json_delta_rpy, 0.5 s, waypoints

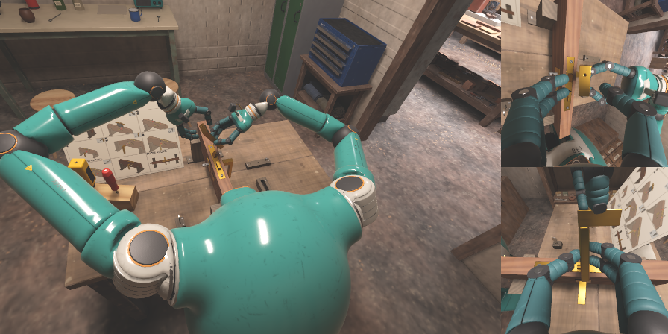R 446 -11 265, -5 83 -56, 100 7 1, 8, tips 0 -13 145, 12 13 146, -12 12 146. L 455 37 320, 18 -55 -81, 7 -82 57, 45, tips 0 31 145, 12 -31 147, -12 -31 147. Base. Camera -170 162 856, 58 -31 -75, -35 -93 11

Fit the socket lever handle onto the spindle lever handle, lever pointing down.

{"right": {"position": {"x": -0.2, "y": 0.1, "z": 0.2}, "grip": 0.00, "thumb": {"thumb_x": 0.0, "thumb_y": 22.7, "thumb_z": -12.5}, "index": {"index_x": 0.0, "index_y": -17.4, "index_z": -7.8}, "middle": {"middle_x": 0.0, "middle_y": -17.5, "middle_z": -8.6}}, "left": {"position": {"x": 3.0, "y": -7.3, "z": -11.2}, "rotation": {"roll": -0.2, "pitch": -0.3, "yaw": -0.3}, "thumb": {"thumb_x": 0.0, "thumb_y": 0.0, "thumb_z": -0.1}, "index": {"index_x": 0.0, "index_y": -0.1, "index_z": -0.1}, "middle": {"middle_x": 0.0, "middle_y": -0.1, "middle_z": -0.1}}, "base": {"forward": -0.6, "left": 0.0, "turn_left": 0.0}}
